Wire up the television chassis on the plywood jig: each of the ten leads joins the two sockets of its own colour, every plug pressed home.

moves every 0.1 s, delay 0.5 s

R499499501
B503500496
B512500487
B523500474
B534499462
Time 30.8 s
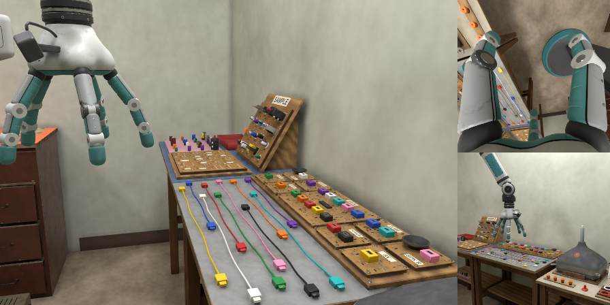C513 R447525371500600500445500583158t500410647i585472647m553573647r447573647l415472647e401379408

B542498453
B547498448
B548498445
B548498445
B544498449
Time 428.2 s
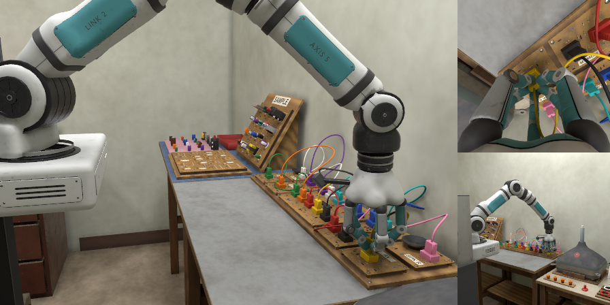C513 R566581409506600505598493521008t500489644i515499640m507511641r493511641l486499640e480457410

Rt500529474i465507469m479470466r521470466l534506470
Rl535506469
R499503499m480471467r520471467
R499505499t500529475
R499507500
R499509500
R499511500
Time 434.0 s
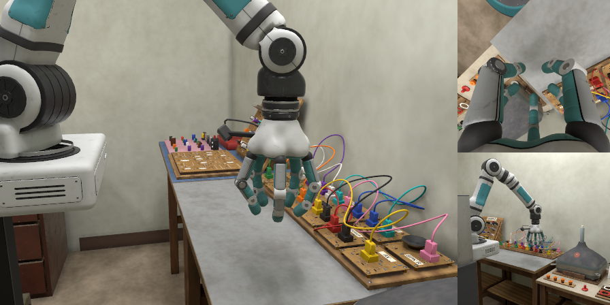C513 R519557398500600500597500523057t500464647i534488647m521529647r479529647l465488647e442429409

done
